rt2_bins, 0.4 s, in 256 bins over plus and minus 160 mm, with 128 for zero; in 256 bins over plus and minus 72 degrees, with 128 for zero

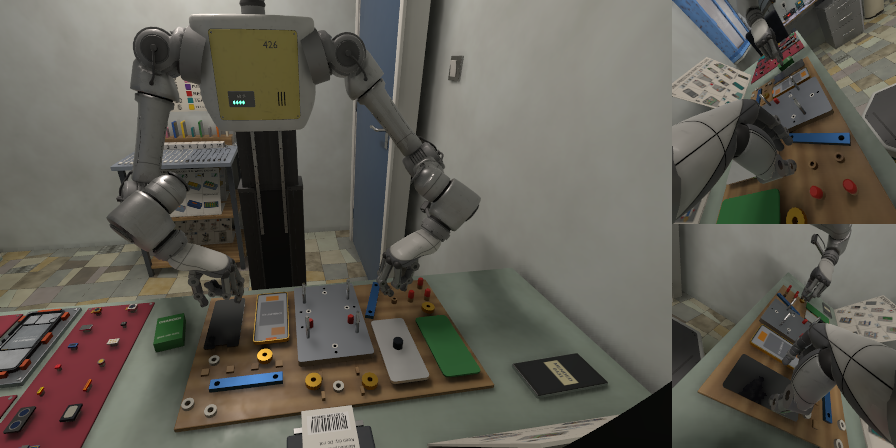R 492 -95 79, 0 2 -100, 6 100 2, 33, tips 13 16 134, 16 85 136, 6 47 80, -11 43 71. L 498 296 73, 1 -6 -100, -25 97 -6, 22, tips 15 -31 134, 26 -70 136, 7 -70 135, -11 -43 71. Base. Camera 1088 63 544, -88 14 -45, 15 99 1

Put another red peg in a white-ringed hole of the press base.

0 128 128 128 128 128 128 174 128 128 128 128 128 128 128 128 128 128 128 128 113 163 124 128 128 151 199 128 128 128 128 128 128 128 128 128 128 128 128 128 128 128
